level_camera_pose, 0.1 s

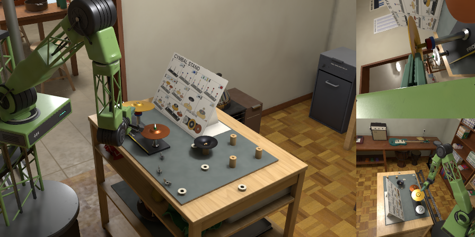R -190 876 1596, 27 6 96, -2 100 -6, 2. Base. Camera 1805, 0 50 87, 100 0 0
R453719649527506596498600494002 B500500500

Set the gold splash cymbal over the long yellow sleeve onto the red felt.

R453721649527506596498600494000
